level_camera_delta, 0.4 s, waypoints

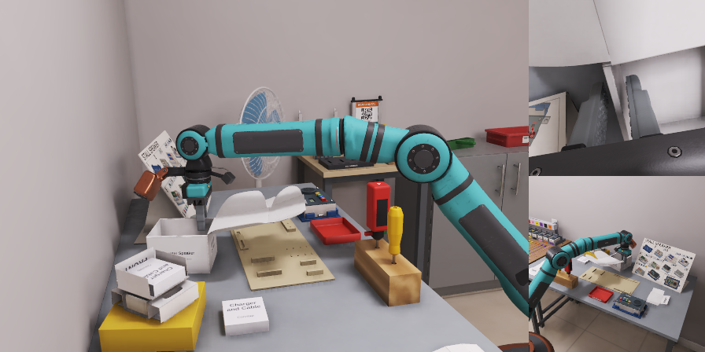R -183 433 1146, 0 100 0, -4 0 -100, 19. Camera 515, -1 26 97, 100 4 0

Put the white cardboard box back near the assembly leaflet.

R500438499501500500540
